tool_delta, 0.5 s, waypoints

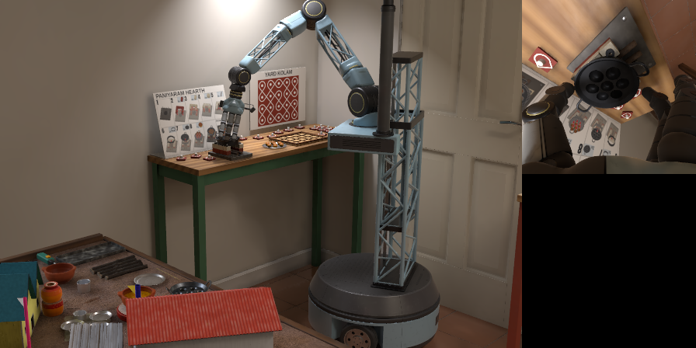R -155 673 3292, -20 98 -7, 1 -6 -100, 121, tips 0 -74 177, 30 112 167, 0 70 178, -30 109 168. Base. Camera 770, 0 25 97, 100 0 0

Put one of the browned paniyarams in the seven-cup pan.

R527487451505501518479t500509499i500512490m500484500r500515488 B500500500
